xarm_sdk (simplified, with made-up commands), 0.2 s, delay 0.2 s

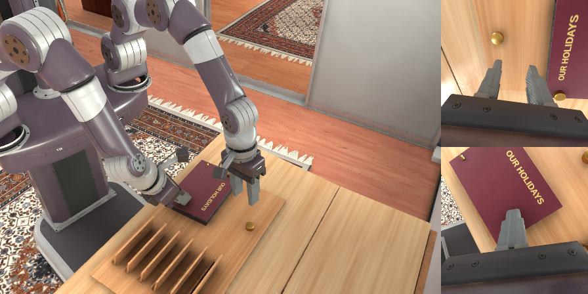R 437 56 48, 9 56 -82, 99 -16 0, 0. L 551 156 70, 13 3 -99, -99 3 -13, 41. Base. Camera 922 -336 741, -52 56 -65, 73 69 1
right.set_servo_cartesian([437.1, 56.3, 47.7, -179.9, -34.5, 80.6])
right.set_gripper_position(0)
left.set_servo_cartesian([551.0, 156.3, 70.1, -172.6, 1.8, -91.6])
left.set_gripper_position(369)
base.move(0.0, 0.0, 0.0)

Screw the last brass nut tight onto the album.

right.set_servo_cartesian([437.3, 57.2, 43.2, -179.8, -34.3, 80.5])
right.set_gripper_position(3)
left.set_servo_cartesian([584.1, 131.5, 59.8, -171.3, -0.3, -76.2])
base.move(0.0, 0.1, 0.0)
